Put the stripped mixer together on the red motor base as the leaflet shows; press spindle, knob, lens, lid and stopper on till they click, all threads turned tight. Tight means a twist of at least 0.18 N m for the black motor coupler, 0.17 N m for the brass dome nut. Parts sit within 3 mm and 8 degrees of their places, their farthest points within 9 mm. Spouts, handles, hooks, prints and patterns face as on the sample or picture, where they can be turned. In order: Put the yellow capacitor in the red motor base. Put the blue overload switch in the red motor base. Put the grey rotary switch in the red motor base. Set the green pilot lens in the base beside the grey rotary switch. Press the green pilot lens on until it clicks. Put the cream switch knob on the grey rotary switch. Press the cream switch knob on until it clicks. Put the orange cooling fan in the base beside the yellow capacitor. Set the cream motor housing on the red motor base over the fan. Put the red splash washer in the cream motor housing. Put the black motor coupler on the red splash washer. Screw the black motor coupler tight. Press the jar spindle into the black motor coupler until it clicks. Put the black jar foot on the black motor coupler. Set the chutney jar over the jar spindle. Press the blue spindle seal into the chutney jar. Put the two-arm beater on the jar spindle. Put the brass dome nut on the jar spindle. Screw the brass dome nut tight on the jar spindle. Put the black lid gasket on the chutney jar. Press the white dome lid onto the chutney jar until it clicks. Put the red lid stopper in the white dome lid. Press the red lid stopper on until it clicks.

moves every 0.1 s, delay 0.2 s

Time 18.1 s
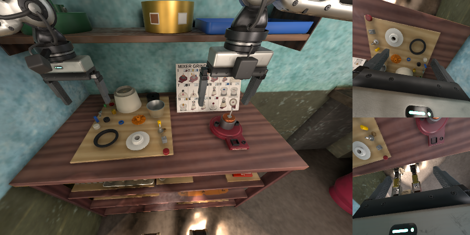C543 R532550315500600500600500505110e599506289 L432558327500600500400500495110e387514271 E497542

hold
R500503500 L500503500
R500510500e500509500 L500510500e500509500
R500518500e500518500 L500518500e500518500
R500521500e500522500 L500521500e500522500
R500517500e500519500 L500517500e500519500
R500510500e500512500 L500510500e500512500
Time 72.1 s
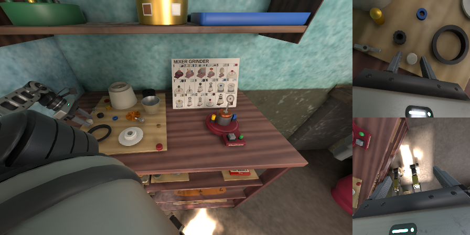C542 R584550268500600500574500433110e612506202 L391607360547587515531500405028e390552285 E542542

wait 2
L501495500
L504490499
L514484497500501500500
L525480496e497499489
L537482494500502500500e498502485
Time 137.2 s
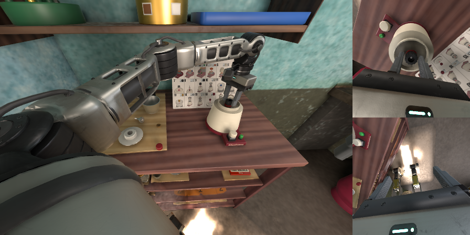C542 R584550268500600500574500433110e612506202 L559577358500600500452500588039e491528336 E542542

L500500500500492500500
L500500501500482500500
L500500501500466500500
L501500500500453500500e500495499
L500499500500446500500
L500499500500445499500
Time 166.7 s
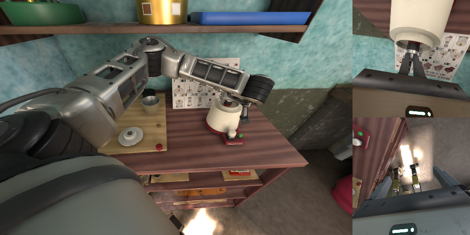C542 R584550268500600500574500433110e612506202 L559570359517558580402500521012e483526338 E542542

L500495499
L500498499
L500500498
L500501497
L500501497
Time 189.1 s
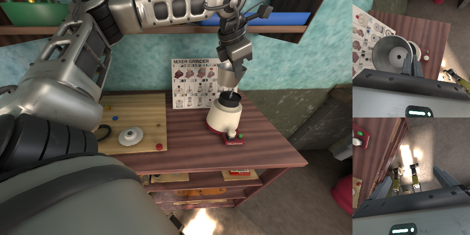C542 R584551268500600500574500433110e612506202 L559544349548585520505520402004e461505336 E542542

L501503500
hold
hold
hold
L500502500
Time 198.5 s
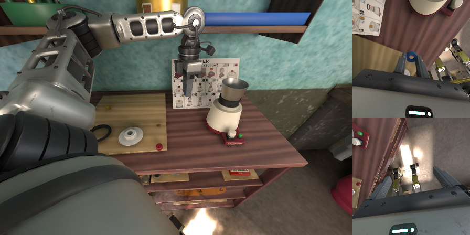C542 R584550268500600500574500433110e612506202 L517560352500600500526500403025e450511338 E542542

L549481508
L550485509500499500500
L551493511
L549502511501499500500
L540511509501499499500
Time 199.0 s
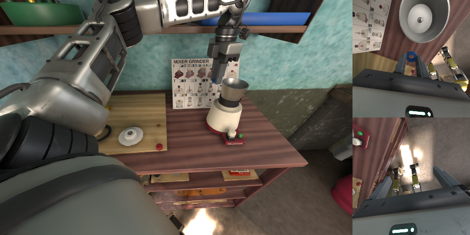C542 R584550268500600500574500433110e612506202 L544550356500600499528499404025e479507335 E542542

L528516507501499499500
L515515505
L505511503
L500506501
hold
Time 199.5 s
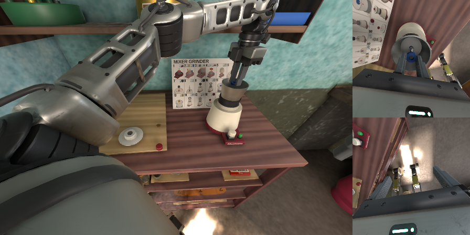C542 R584550268500600500574500433110e612506202 L560556360500600500529500404025e494512330 E542542

hold
hold
L501501500
L501505500
L501512500
L500517500
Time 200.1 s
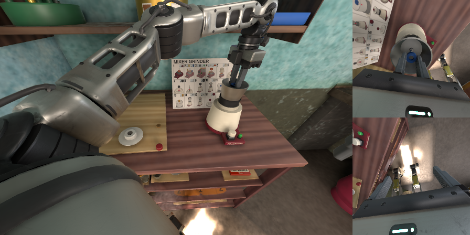C542 R584550268500600500574500433110e612506202 L560558360500600500529500404025e494512331 E542542

L500519500
L500519500
L500516500
L500512500e500502501
L500508500
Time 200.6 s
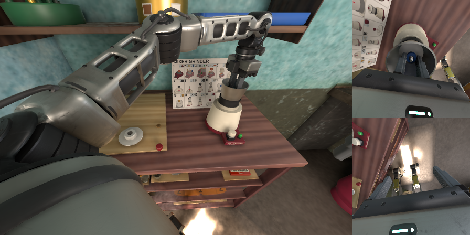C542 R584550268500600500574500433110e612506202 L560566360500600500529500404025e493516333 E542542

L500505500500500500500
hold
hold
hold
L500500500500500500513
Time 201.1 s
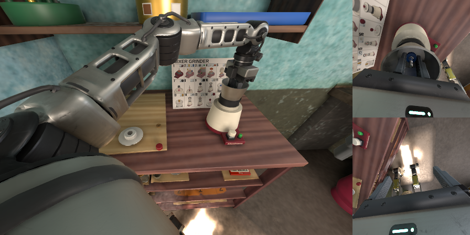C542 R584550268500600500574500433110e612506202 L560570360500600500529500404025e493516333 E542542

hold
hold
hold
L500497500
L500493500
L500485500
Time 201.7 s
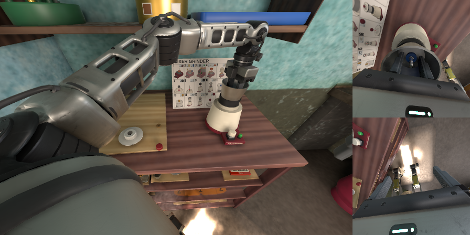C542 R584550268500600500574500433110e612506202 L560570360500600500529500404038e493516333 E542542

L500476500
L500469500
L498466499500499500500
L490470497500497500500
L478477493500495500500
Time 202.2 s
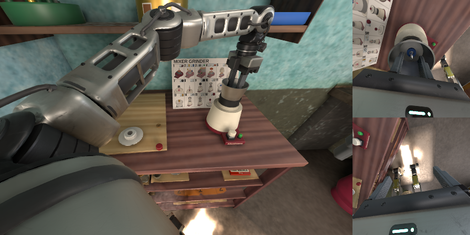C542 R584550268500600500574500433110e612506202 L559556360500600500529500404038e494511330 E542542

L465487491500492499500
L454498490501489499500
L448508492501487499500
L447515494500487499500e439502508
L447518497500487499500
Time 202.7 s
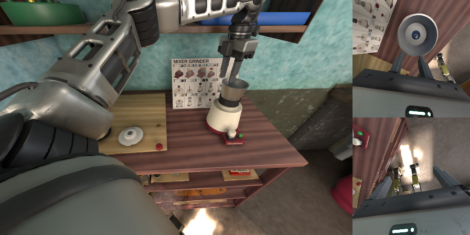C542 R584550268500600500574500433110e612506202 L543551356502600501542501409038e470506336 E542542

L447520499500487499500
L447520501500486499500
L447520502500486499500
L448520503501487500500
L448521505501487500500
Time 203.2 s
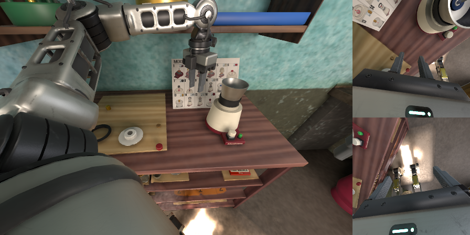C542 R584550268500600500574500433110e612506202 L515560355504600503563500423038e440513336 E542542

L449520507501487499500
L448520507501487499500
L448520508501487500500
L449520509501487500500
L449520510501487500500
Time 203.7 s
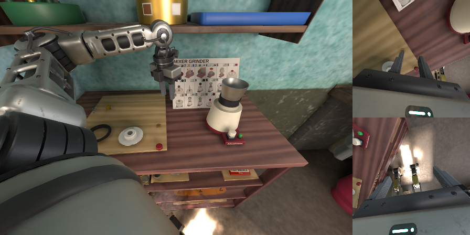C542 R584550268500600500574500433110e612506202 L487571358505600506580500440038e416528327 E542542

L449519511501487500500
L449519512501487500500
L448519512501487500500e480524473
L448518513501487500500e484523475
L448517514502487500500e487521476
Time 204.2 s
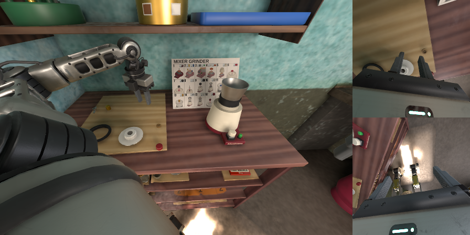C542 R584550268500600500574500433110e612506202 L460582364504600509592500461038e402541313 E542542

L448515514502486500500e489515478
L447513515502486500500e492513482
L447511515502486500500e494510485
L447511516502487500500e496507489
L447510516502487501500e498504494
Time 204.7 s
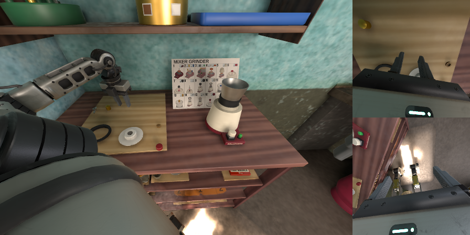C542 R584550268500600500574500433110e612506202 L429590372502599513599500488038e396550302 E542542

L447510516501486501500e499501497
L447510516502486500500e500499501
L447510517502486500500e502498505
L449510516502487501500e503495509
L452510516502488501500e505494512
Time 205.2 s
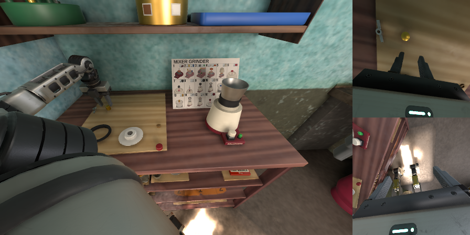C542 R584551268500600500574500433110e612506202 L403596380499599515599499511038e396551301 E542542

L460509513502490501500e505493513
L473507509501493501500e505495511
L485504506501496501500
hold
hold
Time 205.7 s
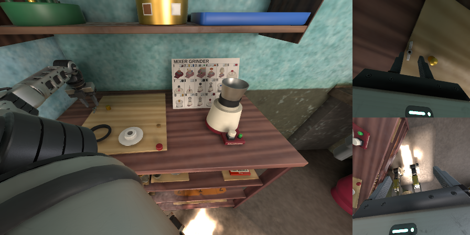C542 R584550268500600500574500433110e612506202 L382601386495599516596500528038e399548306 E542542

hold
hold
L500503501
L501508501500499500500
L501513502
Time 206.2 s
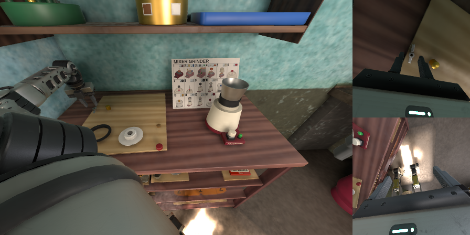C542 R584550268500600500574500433110e612506202 L382601387495598517596500529038e399548307 E542542

L501516501
L500514501
L500510501
hold
L500501500
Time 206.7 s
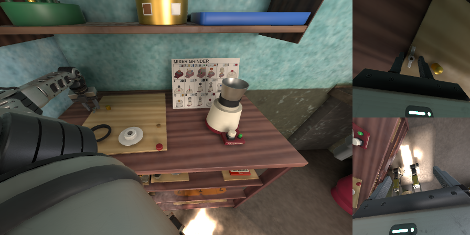C542 R584550268500600500574500433110e612506202 L382608387495598517595500530038e399548308 E542542

hold
L500500499499500500462
hold
L500500500500500500500
hold
hold
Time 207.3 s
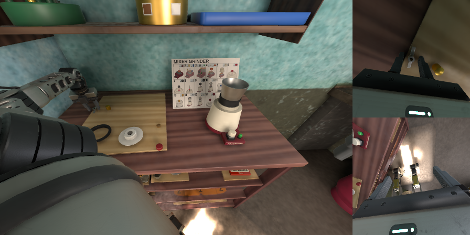C542 R584550268500600500574500433110e612506202 L382608387495599516595500530038e399548308 E542542

hold
hold
hold
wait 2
L501495500
L504489499500501500500
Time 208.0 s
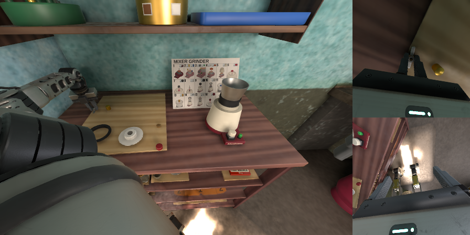C542 R584550268500600500574500433110e612506202 L382608387495599516595500530015e399548308 E542542

L513481495500504500500
L524476491500507500500e493505487
L535476487500510500500e493509484
L544479484500513500500e494509485
L549482482499515500500e495505487
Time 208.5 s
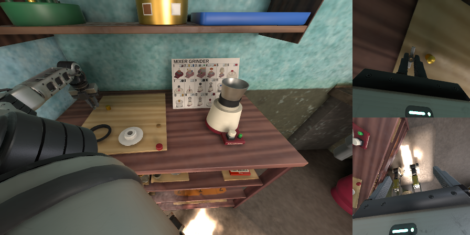C542 R584550268500600500574500433110e612506202 L392598384496598517598500521015e397550302 E542542

L551484482499515499500e497504491
L552486483499515499500e499503496
L552486483500516499500e500501499
L553485483500516499500e501498503
L552484484499515499500e503495509
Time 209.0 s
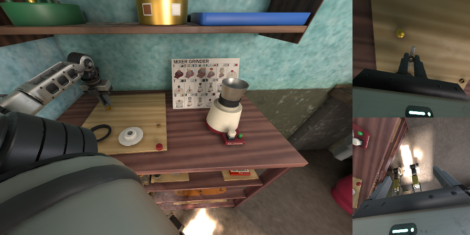C542 R584551268500600500574500433110e612506202 L418590374501598518600501493015e395552298 E542542

L552484485499515500500e505493514
L552483487500515500500e506491516
L553482487500515499500e508489519
L553482488499516499500
L552482489499516500500
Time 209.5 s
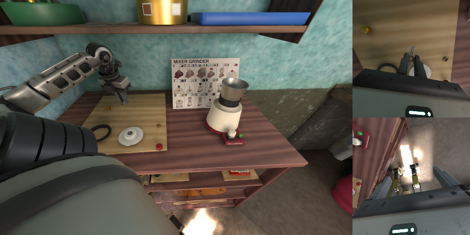C542 R584550268500600500574500433110e612506202 L446581367505598517594501466015e398548305 E542542

L552482490500515500500
L553482491500515499500
L553481492500515499500
L552481493500515499500
L552482494500515499500
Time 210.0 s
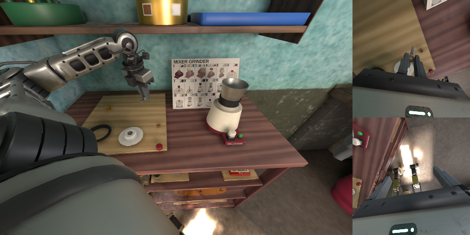C542 R584551268500600500574500433110e612506202 L474571361510598514581501441015e407535320 E542542

L553482495500515500500
L553481497500515500500e538468522
L553481498500515500500
L552481498500515499500
L552483499500515499500
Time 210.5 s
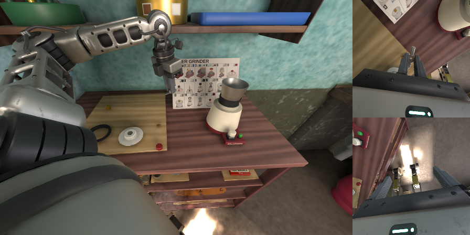C542 R584550268500600500574500433110e612506202 L502561359513599511561501421015e427519332 E542542

L552482500500515499500
L552482501500515500500
L552483501500515500500
L552487502500515500500
L552491502501515499500e551491499
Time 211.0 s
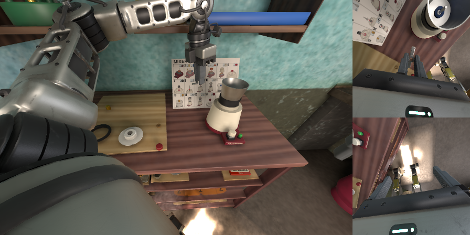C542 R584550268500600500574500433110e612506202 L530551358515599506537500407015e452509337 E542542

L553498503501515499500e552495496
L551505503500514499500
L541512503500511500500
L529516503501508500500
L515515502501504499500
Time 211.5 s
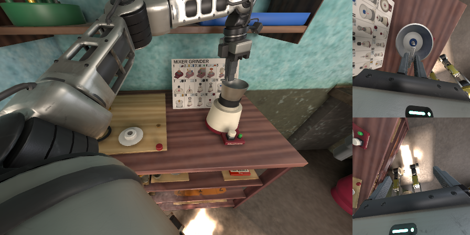C542 R584551268500600500574500433110e612506202 L556552359517599501512499401015e479509335 E542542

L505510501
L500505501
L499502500500500500500
L500500500
hold
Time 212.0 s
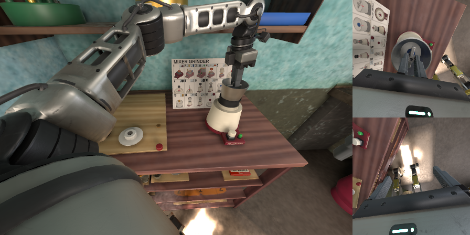C542 R584551268500600500574500433110e612506202 L560557360518598502508500400015e483511335 E542542

hold
L500502499
L500504499
L500506499
L500508499
L500507500
